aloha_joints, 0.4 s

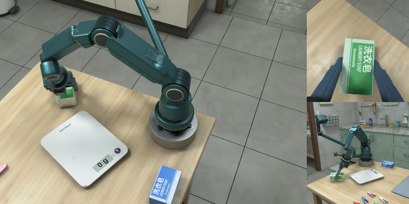R joints 30 43 84 142 -48 95, 280 -251 815, -8 -49 -87, -99 17 -1, 57. Camera 259 519 1607, -22 -60 -77, -94 35 0
[0.528, 0.758, 1.459, 2.470, -0.843, 1.650, 0.71]

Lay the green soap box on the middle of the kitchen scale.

[0.385, 0.515, 1.692, 2.462, -0.840, 1.685, 0.58]
